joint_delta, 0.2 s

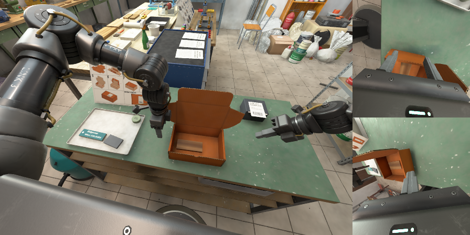R joints 97 61 -106 116 -47 13 -32, 483 -251 169, 11 57 -81, 4 -82 -57, 0. L joints 105 21 -114 116 -67 4 96, 458 154 133, 0 0 -100, 100 6 0, 68. Torso joints 760. Base. Head 12 50. Camera 126 16 632, 63 13 -77, 21 -98 0

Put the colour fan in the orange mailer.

R501500501500499501501500 L522620462545502487411500 T499 B500500500
